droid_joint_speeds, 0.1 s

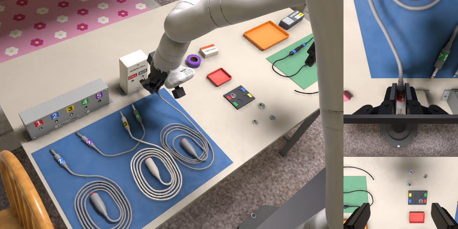R joints 47 24 -1 81 0 75 132, 376 23 259, 0 0 -100, 0 100 0, 85. L joints 9 41 21 92 -26 36 -155, 647 364 75, 26 0 -97, 0 100 0, 11. Camera 164 763 776, 42 -43 -80, -60 -79 11

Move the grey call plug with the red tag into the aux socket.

[0.00, 0.00, 0.00, 0.00, 0.00, 0.00, 0.00, 0.00, -0.01, 0.07, 0.01, -0.13, -0.01, 0.06, -0.02, 1.00]
